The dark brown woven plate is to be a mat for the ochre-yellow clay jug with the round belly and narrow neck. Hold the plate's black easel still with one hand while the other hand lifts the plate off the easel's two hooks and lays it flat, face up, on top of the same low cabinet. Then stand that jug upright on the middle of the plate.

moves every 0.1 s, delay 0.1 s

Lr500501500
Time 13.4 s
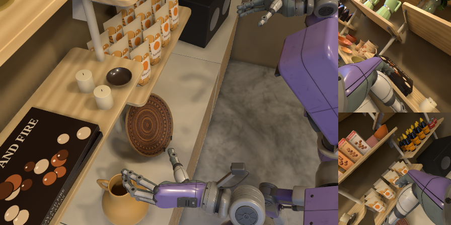C552 R566633454413531461464513592096t515488623i521606624m504606625r487607622e647685455 L488641324444521580583513554096t515512623i521394624m504394625r487393622e536694252

R497503501500499500500t500506501i500494501m500494500r500494500 L496502506498501500500t500496501i500505501m500505500r500505500
R493507503499498499500t500511501i500489501m500488500r500488500 L491504514494503501500r500505500
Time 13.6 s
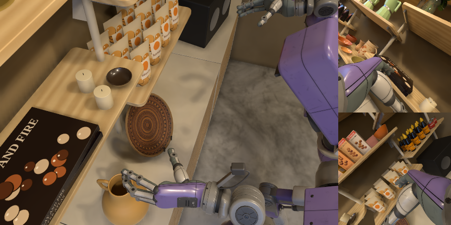C552 R565633453413531461463513592096t515488623i521605624m504606625r487606622e647685455 L488641324444521580583513554096t515512623i521395624m504394625r487394622e536694252

R488512505498497498500t500511501i500488501m500488500r500488500 L487508524489505503500t500496501i500505501m500505500r500505500
R486514505498495498500t500512500i500488500m500488500r500488500 L485511532486506504500t500495501m500501500r500503500
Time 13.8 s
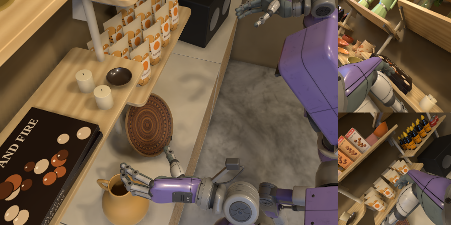C552 R564635454414531459462514591086t515496624i521596626m504597625r488598622e647685455 L485642328446526580584517551094t515508624i521399625m504398625r488398622e535693254

R483518505497494498500t500512500i500489500m500488500r500488500 L486515539483507506500t500486502i500507501m500503500
R481521507497494498500t500508500i500496500m500493500r500494500 L489518543481508508500t500497501i500501500m500501500r500501500
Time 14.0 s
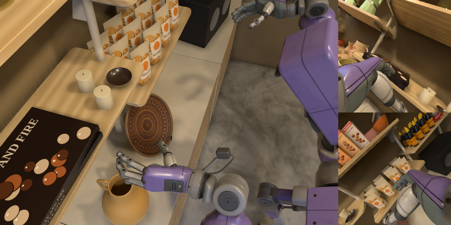C552 R560639455417532455458516589072t515503624i521589626m504590625r488590622e647686455 L482645336449533580586526544090t515505625i521401626m504399625r488400622e533692257

R479524507497494498500t500510500i500496500r500494500 L495521544480509509500t500491501i500505501m500504500
R477526507496494497500t500501500m500498500r500498500 L501523543480508511500t500506498i500497499m500501500e492499517
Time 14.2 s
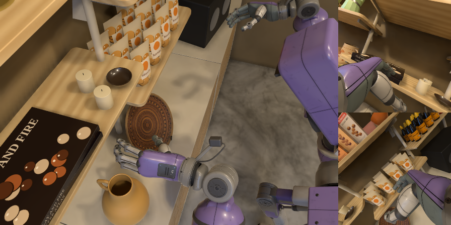C552 R556644456419532450454519587062t515509624i521586626m504585625r488586622e647688454 L480650346452542577587537533083t515501626i521403626m504401625r488400622e530692261

R476529507496494497500t500502500i500496500m500496500r500497500 L505525541480508512500e493499515
R475530507497493498500t500507500i500496500m500497500 L508526539480508512500t500507499i500497499e495501515
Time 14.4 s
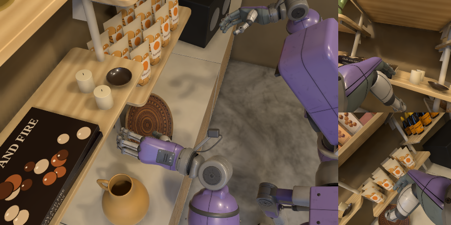C552 R551650458423533445451523584058t515511624i521584626m504584625r488584622e646688454 L480656355453550572584549521083t515500625i521404626m504402625r488400622e528692265

R476531507497494498500t501520497i500490499m500494499 L511529537480508513500e497503515
R477532506496495498500t500504500i500497500m500498500 L514530534481509513500e498505513
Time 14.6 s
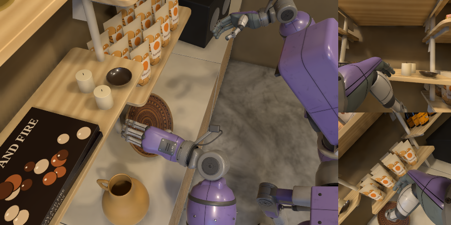C552 R545657459426532441446526580051t515516624i521581626m504582625r488583622e646689454 L482662363452556567580559508088t515505624i521402625m504402625r488401622e527692269

R477533506496495498500t500493500i500503500m500501500 L515532533481509513500e498506512
R478533506497495498500i500505500m500502500 L514532531482509513500e499505512
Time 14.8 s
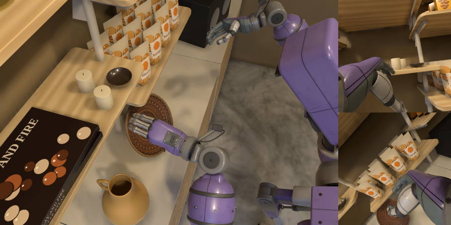C552 R540664460430532436444529577042t515522624i521577625m504580625r488582622e645689454 L485669370450561561574567493089t515505625i521402625m504402625r488401622e526693272

R479534505498495498500m500501500 L514534530482509514500e500505511
R480533504498496498500 L513536528482509514500
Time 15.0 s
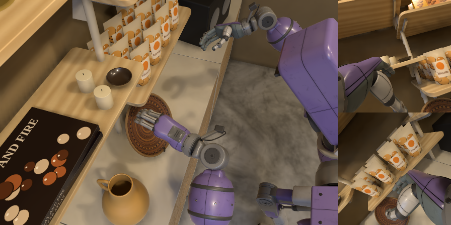C552 R535672461433532433441532574052t515514624i521581625m504581625r488582622e644689454 L488676377447564556566572479088t515505625i521402625m504402625r488401622e526694275

R480534504497497498500 L513537527482510514500
R479535503497497498500 L513539526482510514500
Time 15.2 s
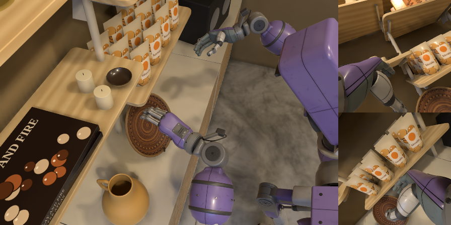C552 R531679462436531430439534572053t515513624i521581625m504581625r488582622e642689455 L491684383444566550556575464088t515505625i521402625m504402625r488401622e526695277

R479535502498497498500 L512539524483511514500e500503509
R479534502498497498500 L511539522483511514500e499501508
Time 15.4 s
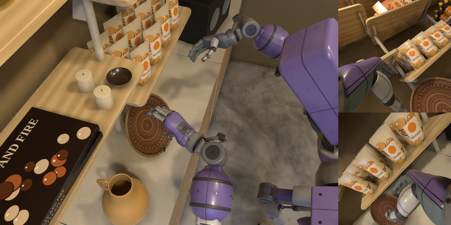C552 R526687462438531428438536569053t515513624i521581625m504581625r488582622e639690455 L494693389441566546544574450088t515505625i521402625m504402625r488401622e526697280

R478533502498497498500 L511540520483511514500e499501509
R478533503499497498500 L511540518483511514500e499501510
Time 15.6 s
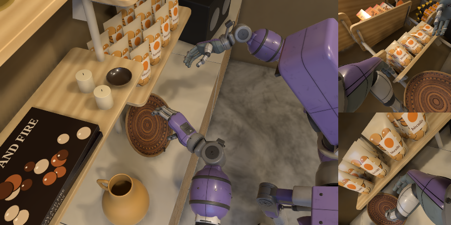C552 R522694462440530426436539567053t515513624i521581625m504581625r488582622e634693455 L496702393437565542531571437088t515505625i521402625m504402625r488401622e526697282

R477533502499497497500 L512540517483512514500e499501510
R476531500499497497500 L511540515484512514500e500501510
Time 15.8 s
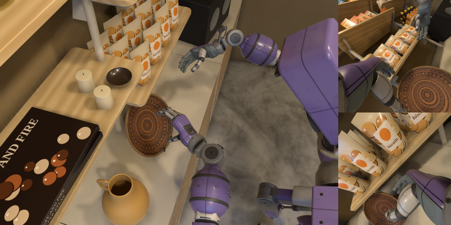C552 R517702463443531424435540565054t515513624i521581625m504581625r488582622e629696454 L498711397433563539518565426088t515505625i521402625m504402625r488401622e526698284

R476528499500497497500 L510540513484512514500e499500510
R475526499500498497500 L510540512484513514500e499499511
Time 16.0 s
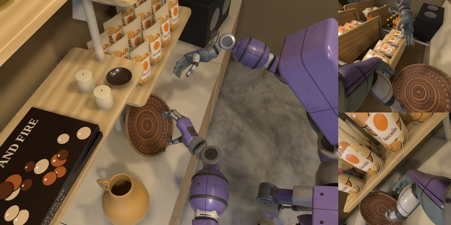C552 R512708463446531422434542562054t515513624i521581625m504581625r488582622e622698452 L500720400430560538504556417088t515505625i521402625m504402625r488401622e526698286

R476523500500498497500 L510539510484512513500e499499512
R477520499501498497500 L510540509484513513500e499498513
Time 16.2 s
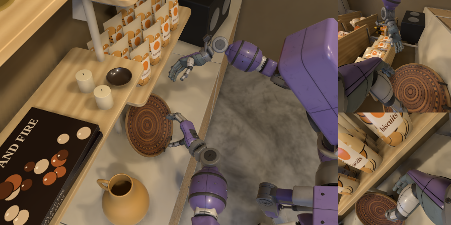C552 R506714462448532421434544561054t515513624i521581625m504581625r488582622e615700451 L502728403427557537490545411088t515505625i521402625m504402625r488401622e526698289

R479517500501499497500 L508536507486512512500e498498512
R480514499501499497500 L508532506487511511500e499498513
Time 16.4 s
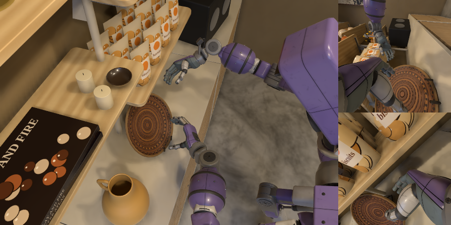C552 R501718462450534420434545560054t515513624i521581625m504581625r488582622e608700449 L504737405425554538478533408088t515505625i521402625m504402625r488401622e526698292

R481512499502498497500 L506527505489510510500e499498512
R483510499502498498500 L505524504491509508500
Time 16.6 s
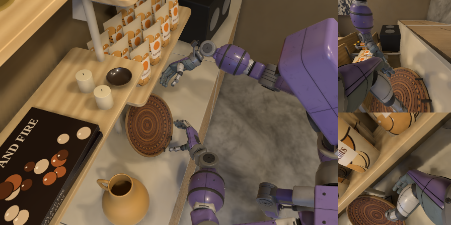C552 R497721462452536420434546559054t515513624i521581625m504581625r488582622e603700448 L506743406424552539468522408088t515505625i521402625m504402625r488401622e525698294

R485509498502499498500 L504521502492507507500
R487506499501500498500 L504515502494505506500
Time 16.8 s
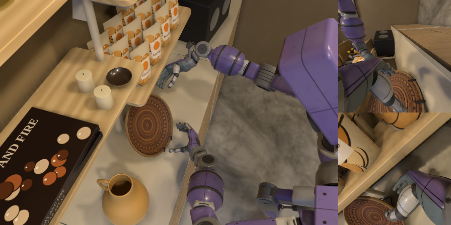C552 R494723462454537419434546559054t515513624i521581625m504581625r488582622e597698446 L507748407423550540461513409088t515505625i521402625m504402625r488401622e525698297

R491503499501500498500 L503509501496503503500
L501504501498502501500
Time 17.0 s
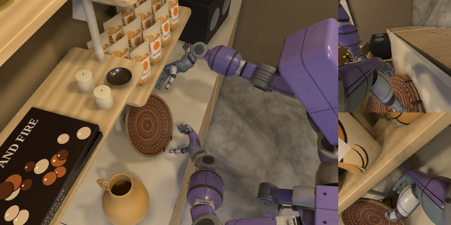C552 R491724461455538419434547559054t515513624i521581625m504581625r488582622e593697445 L508751407422548541458508410088t515505625i521402625m504402625r488401622e526698298

hold
hold
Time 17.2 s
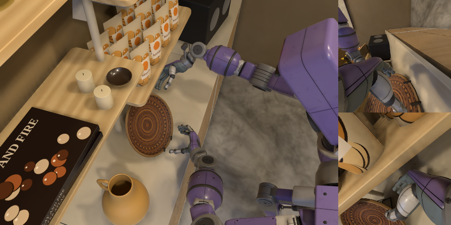C552 R491724461455539420435547559054t515513624i521581625m504581625r488582622e592697445 L508752407423548541456507410088t515505625i521402625m504402625r488401622e525698299

L499501500
L495506501
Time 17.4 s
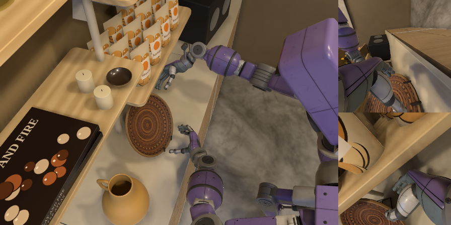C552 R491725461455539420435547559054t515513624i521581625m504581625r488582622e592697445 L508752408423548541456507410088t515505625i521402625m504402625r488401622e525697299

L491511503
L488514505500499499500
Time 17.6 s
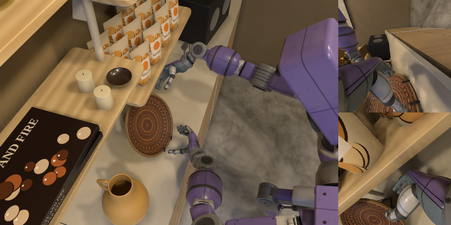C552 R491724461455539420435547560054t515513624i521581625m504581625r488582622e592697445 L506753408423548541456507410088t515505625i521402625m504402625r488401622e526698299

L486514505
L487512505
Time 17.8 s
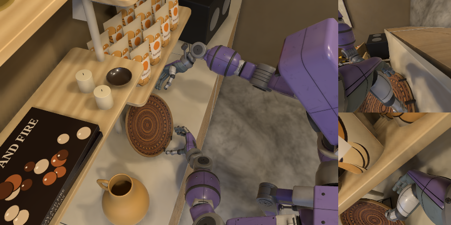C552 R491725461455539420435547560054t515513624i521581625m504581625r488582622e592697445 L503757409423549541457507410088t515505625i521402625m504402625r488401622e527700300

L489509505
L491506505
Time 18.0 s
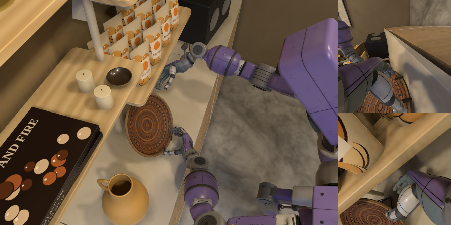C552 R491725461455539420435547560054t515513624i521581625m504581625r488582622e592697445 L501759410423549540457507410088t515505625i521402625m504402625r488401622e529702302

L494504504
hold
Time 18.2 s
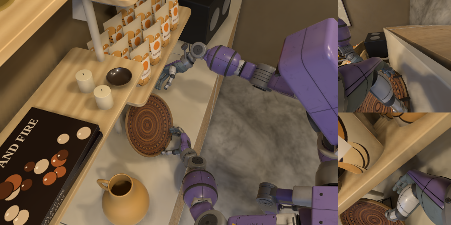C552 R491725461455539420435547560054t515513624i521581625m504581625r488582622e592697445 L499760411423549541457507410088t515505625i521402625m504402625r488401622e530703303

L499501500
hold
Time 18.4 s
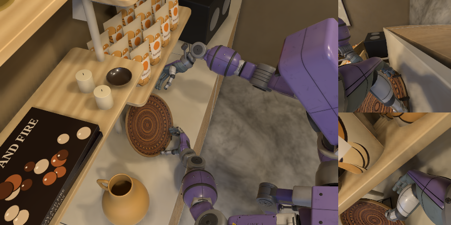C552 R491724461455539420435547560054t515513624i521581625m504581625r488582622e592697445 L498761411423549541457507410088t515505625i521402625m504402625r488401622e530704304

R500501500
R500501499t500503500i500497500m500497500r500497500 Lt500499500i500503500m500503500r500503500
R497503494t500509500i500492500m500492500r500492500 Lt500493500i500509500m500508500r500509500
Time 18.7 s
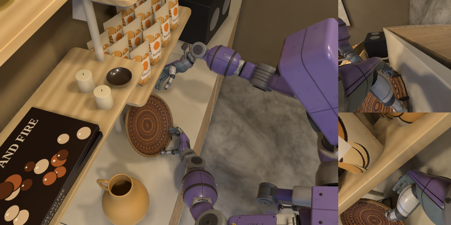C552 R491725461455539420435547560054t515513624i521581625m504581625r488582622e592697445 L498761411423549540457507410089t515505625i521402625m504402625r488401622e530704304

R495506488t500502500i500499500m500499500r500494500 Lt500489500i500512500m500512500r500512500
R493509483t500509499i500496500m500498500r500494500 Lt500490499i500505500m500510500r500511500
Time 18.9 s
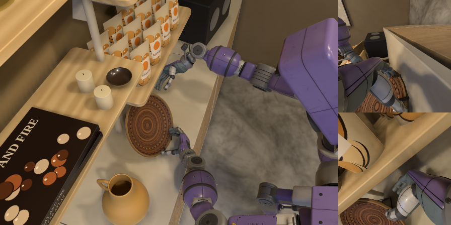C552 R490725460455539420435547560047t515516624i521578625m504578625r488579622e592697445 L498761411423549540457507410083t515503625i521406625m504405625r488404622e530704304

R491510482500500501500t500501500m500498500r500498500 Lt500492499m500505500r500505500
R491509482t500503500i500495500m500495500r500495500 Lt500501500i500502500m500499500r500504500
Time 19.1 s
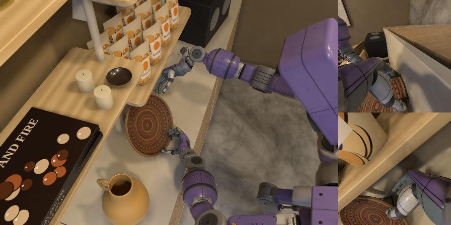C552 R489727457455539420435547560044t515519624i521577625m504578625r488575622e592699444 L498761411423549540457507410069t515497625i521411625m504413625r488413622e530704304

R492508484t500502501i500495500m500495500 Lt500501501i500505500m500498500
R493506487t500501500i500499500m500498500 Lt500497500i500509500m500502500r500503500
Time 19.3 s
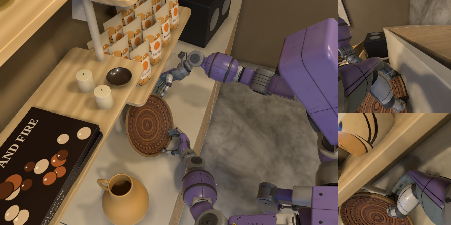C552 R487729453455539420434546559039t515521624i521574625m504574625r488573622e592701442 L498761411423549540457507410068t515495624i521410625m504414625r488415622e530704304

R494506489t501512498i500493499m500497499 Li500506500r500504500
R495504492t500501500i500499500m500498500 Lt500494500
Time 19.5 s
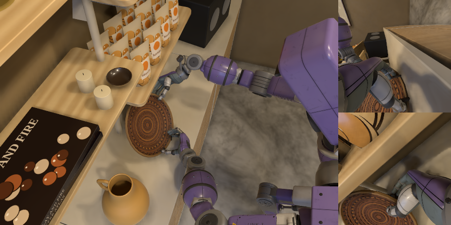C552 R485731449455539420434546559035t515522624i521571625m504572625r488571622e591702441 L498761411423549540457507410069t515498625i521413625m504413625r488417622e530704304

R496503494t500506499i500496500m500498500 Li500504500
Rt499496501i500502501
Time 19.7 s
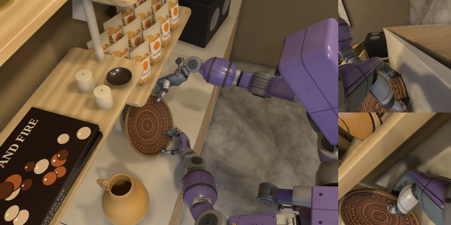C552 R484732448455539420434546560027t516528623i521568625m504571625r488570622e591702440 L498761411423549541457507410068t515497624i521413625m504416625r488419622e530704304

R499501499
hold
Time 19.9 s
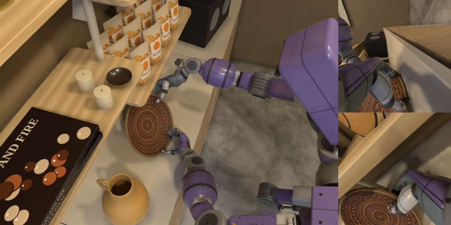C552 R484732447455539420434546560027t516527624i521568625m504570625r488570622e591702440 L498761411423549540457507410067t515497624i521413625m504416625r488420622e530704304

hold
Rt500503500i500496499m500498500r500497500
Rt500505500i500494499m500496500r500495500
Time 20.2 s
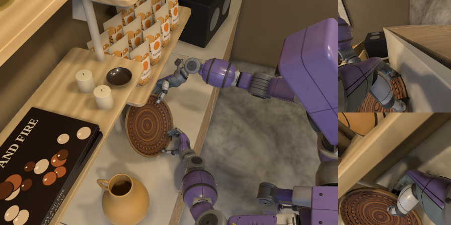C552 R483732447455539420434546560031t515524624i521570626m504570625r488570622e590702440 L498761411423549540457507410067t515497624i521413625m504416625r488420622e530704304

Rt500505500i500494500m500496500r500495500
Rt500504500m500496500r500495500
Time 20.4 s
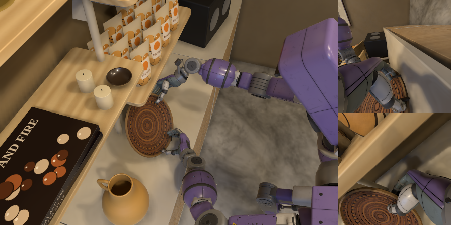C552 R483732447455539420434546560024t515528624i521565625m504567625r488567622e590702440 L498761411423549540457507410067t515497624i521413625m504416625r488420622e530704304

Rt500504500i500496500m500496500r500495500
Rt500504500i500495500m500496500r500495500
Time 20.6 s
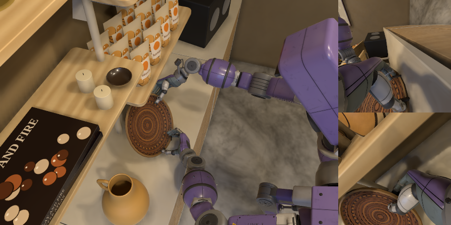C552 R483732447455539420434546560019t515530624i521563626m504565625r488564622e590702440 L498761411423549540457507410067t515497624i521413625m504416625r488420622e530704304

Rt500504500i500495500m500496500r500494500
Rt500504500i500495500m500496500r500494500
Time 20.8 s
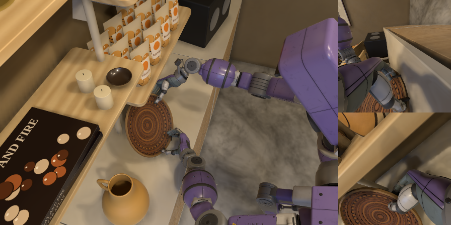C552 R483732447455539420434546560014t515532624i521560625m504562625r488560622e590702440 L498761411423549540457507410067t515497624i521413625m504416625r488420622e530704304

Rt500502500i500495500m500496500r500494500
Rt500499500i500495500m500496500r500494500
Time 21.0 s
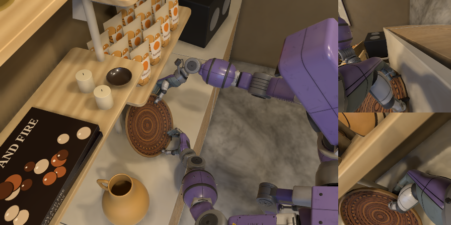C552 R483732447455539420434546559010t515534625i521557626m504560625r488556622e590702440 L498761411423549540457507410067t515497624i521413625m504416625r488420622e530704304

R500500500i500494500m500496500r500495500
Rm500496501
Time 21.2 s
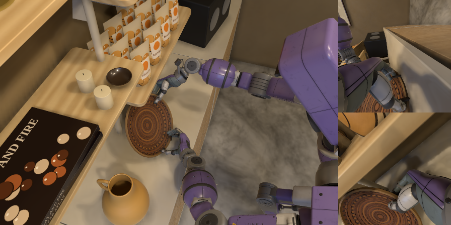C552 R483732447455539420434546560008t515533625i521554626m504557625r488553622e590702440 L498761411423549540458507410067t515497624i521413625m504416625r488420622e530704304

Rm500495500
Rt500502500m500497500
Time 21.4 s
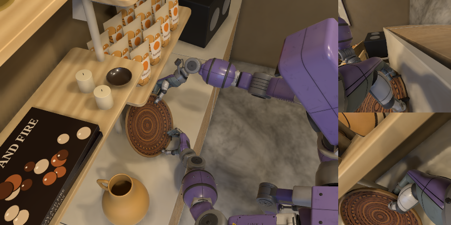C552 R483732447455539420434546560006t515532625i521552626m504555626r488551622e590702440 L498761411423549540457507410067t515497624i521413625m504416625r488420622e530704304

Rt501514496i499491497m500498498r500496500
Rt502525490i499485493m500496496
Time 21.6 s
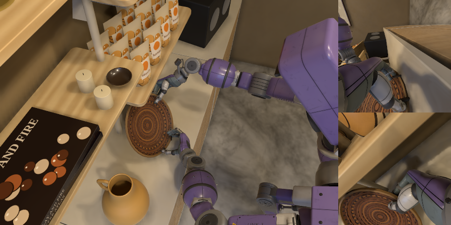C552 R483732447455539420434546560004t515533625i521551626m504553625r488551622e590702440 L498761411423549541457507410067t515497624i521413625m504416625r488420622e530704304

Rt504532485i498480490m500493495r501494497
R499497501498501501500r501493496
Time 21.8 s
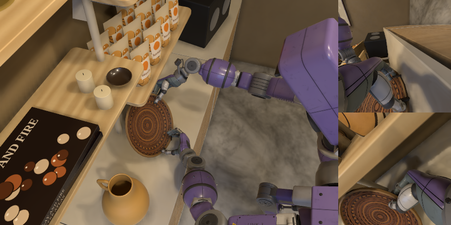C552 R483732447455539420434546560001t516535624i525550625m504551623r487549623e590702440 L498761411423549541457507410067t515497624i521413625m504416625r488420622e530704304

R497494501497502501500t503531486m501495498
R497494502497502501500i497480490
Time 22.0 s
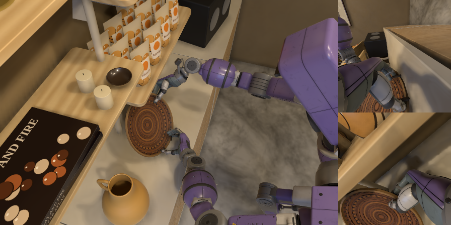C552 R483731447454537420435547559000t515535624i522550625m504551623r487549622e590703440 L498761411423549541457507410067t515497624i521413625m504416625r488420622e530704304

R497494503497502502500
R499495505497502502500
